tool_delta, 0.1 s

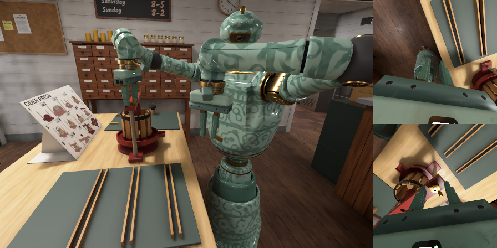R -213 173 695, 0 100 1, -31 0 -95, 46. L 69 214 490, -1 100 0, -89 0 46, 22. Base. Camera 442, 1 36 93, 100 -2 0

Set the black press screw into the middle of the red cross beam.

R499498487 L500500500 B500500500
